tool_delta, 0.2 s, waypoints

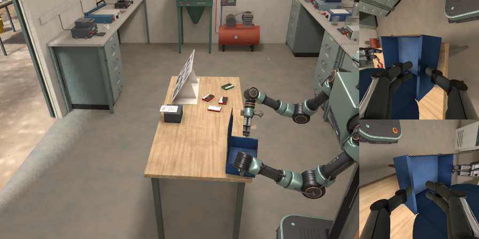R 345 1050 1381, -17 75 -65, -22 -67 -71, 26, tips 0 -22 145, 12 21 147, -12 21 146. L 287 1073 1147, 18 72 67, -18 70 -70, 26, tips 0 22 145, 12 -21 147, -12 -21 147. Base. Camera 1955, -2 56 83, 100 4 0

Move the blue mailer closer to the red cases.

R500484515501500498499t500500500i500500500m500500500 L498500502492500500500t500500499i500499500m500500500 B500500500
